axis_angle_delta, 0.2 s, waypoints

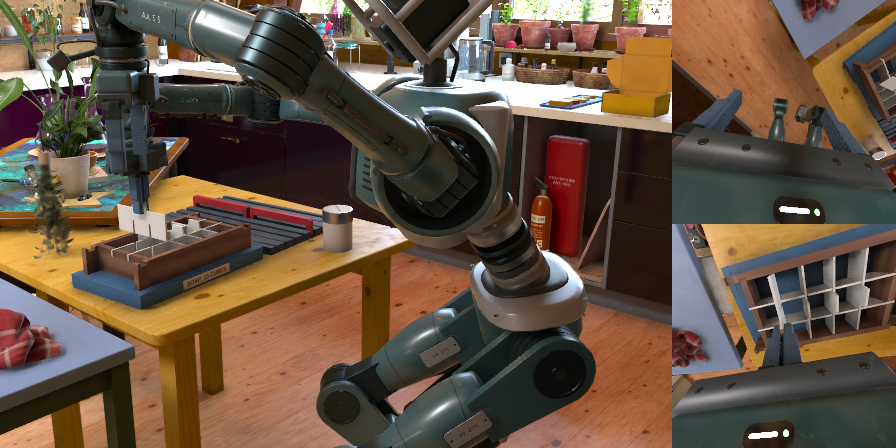R 563 -152 155, 0 -1 -100, -58 -82 1, 2. L 482 195 330, 0 0 -100, 0 -100 0, 110. Base. Camera 184 1298 564, 0 -96 -29, -100 0 0

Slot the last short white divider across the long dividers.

right position: 0.0 0.1 -0.7; rotation: 0.49 0.43 0.75 0.6; gripper: 0.0
left position: 0.0 0.0 0.0
base: 0.0 0.0 0.0
